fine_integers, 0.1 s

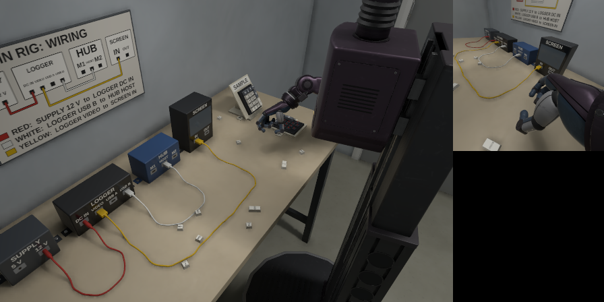R 270 -192 98, -10 51 -86, 98 19 1, 19, tips 14 17 91, 14 61 92, 5 36 63, -8 33 56, -18 33 50. Base. Camera 74 677 730, 29 -72 -63, -92 -38 0
27037,-19229,9849,-17038,-20744,-4811,1853,1408,1747,9096,1399,6074,9163,543,3645,6279,-834,3347,5565,-1825,3307,5030,0,0,0

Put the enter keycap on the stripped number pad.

22454,-19025,6639,-17012,-20729,-4743,1756,1419,1860,9093,1366,5887,9149,532,3666,6340,-838,3349,5550,-1809,3309,5025,8,6,1
